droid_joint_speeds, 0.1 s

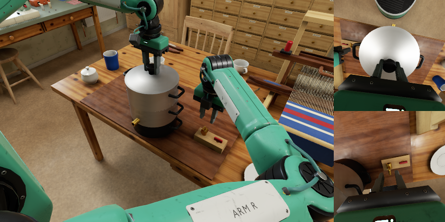R joints 69 27 -74 84 -110 93 50, 654 -126 139, 2 1 -100, 7 -100 -1, 32. L joints 104 27 -105 94 -78 81 -109, 601 92 277, -1 1 -100, -11 99 1, 33. Torso joints 645. Base. Camera 161 -357 661, 55 48 -68, 65 -76 0

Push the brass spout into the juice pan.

[-0.01, -0.01, -0.01, 0.00, -0.01, -0.01, 0.01, 0.71, 0.00, 0.00, 0.00, 0.00, 0.00, 0.00, 0.00, 1.00, 0.000, 0.000, 0.000, 0.00]
